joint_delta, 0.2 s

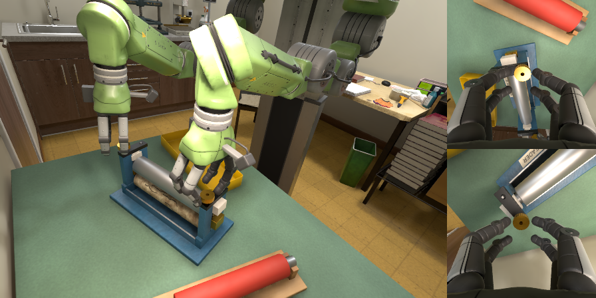R joints -7 64 -1 54 113 152 68, 700 -133 1021, 6 -4 -100, 58 81 0, 34, tips 19 -25 147, 18 25 146, -18 25 147, -18 -25 146. L joints -7 53 38 16 133 137 -55, 681 110 1019, -2 -7 -100, 98 -20 0, 34, tips 18 25 146, 18 -25 146, -18 -25 146, -18 25 147. Torso joints 694. Base. Camera 955 312 1336, -72 -43 -54, -57 81 11

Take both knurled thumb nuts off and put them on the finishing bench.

R500506497496448545738501t500500500i500500500m500500500r500501500 L500506507482477523213501t500500500i500499500m500500500r500499500 T499 B500500500
